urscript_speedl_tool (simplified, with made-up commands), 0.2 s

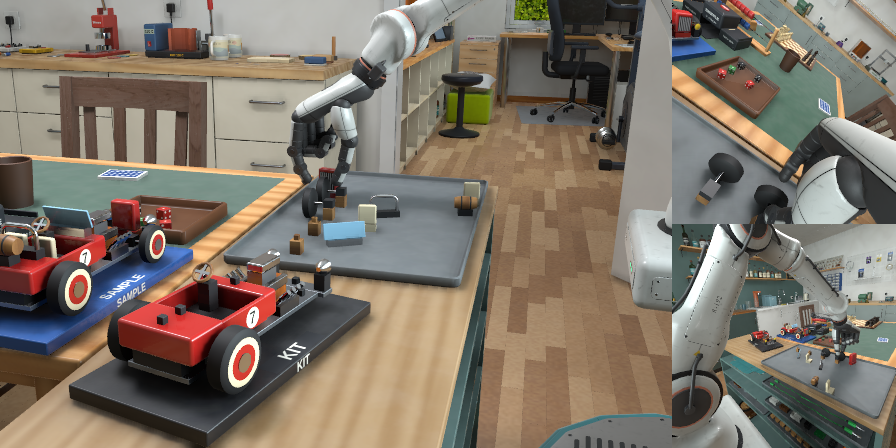R -24 325 1343, 0 100 0, -97 0 25, 20, tips 22 38 176, 22 96 178, 9 62 105, -14 57 94, -31 56 84. Base. Camera 1137, 0 30 95, 100 -1 0

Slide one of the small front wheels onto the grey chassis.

speedl(in_tool([0.000, 0.000, 0.000, 0.00, 0.00, 0.00]), a=5)
rq_move(227)
set_thumb([0.000, 0.005, 0.000])
set_index([0.000, -0.007, 0.000])
set_middle([0.000, 0.000, 0.000])
set_ring([0.000, 0.000, 0.000])
set_little([0.000, 0.000, 0.000])
set_base([0.000, 0.000, 0.00])
